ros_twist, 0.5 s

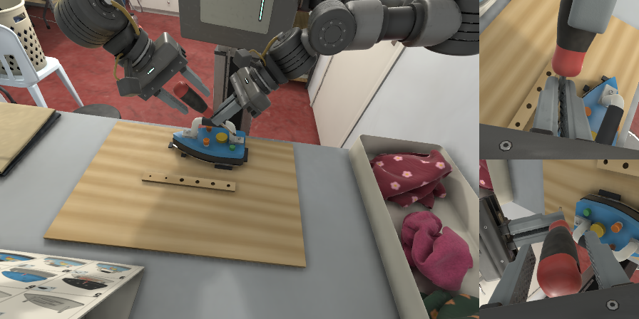R 518 -10 1069, -28 61 -74, 31 -67 -67, 52. L 496 39 1014, 30 -64 -71, -91 -42 0, 5. Camera 917 126 1367, -66 -3 -75, -17 98 11

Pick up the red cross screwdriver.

right_twist: {linear: {x: 0.001, y: 0.000, z: 0.000}, angular: {x: -0.01, y: 0.00, z: 0.00}}
right_gripper: {position: 0.000}
left_twist: {linear: {x: 0.000, y: 0.000, z: 0.000}, angular: {x: 0.00, y: 0.00, z: 0.00}}
left_gripper: {position: 0.000}
